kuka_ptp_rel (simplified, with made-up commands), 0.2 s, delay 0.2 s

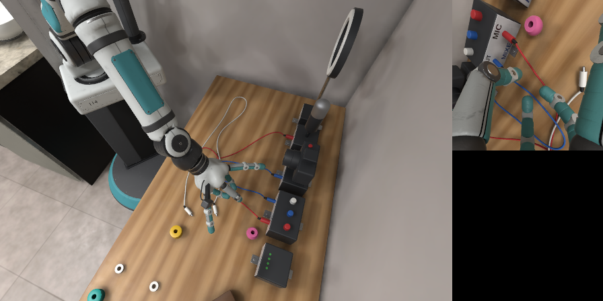R joints -12 32 110 82 17 103, 668 203 88, 48 39 -79, -83 -9 -55, 36, tips 0 -26 147, 112 -37 129, 15 21 147, -16 21 147, -112 -37 129. Torso joints 661. Camera 868 65 719, -46 27 -85, 51 86 -1

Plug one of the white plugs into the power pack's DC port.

PTP_REL {A1 -2.11, A2 -1.35, A3 3.80, A4 -15.12, A5 -10.44, A6 16.74}
GRIP(36.3)
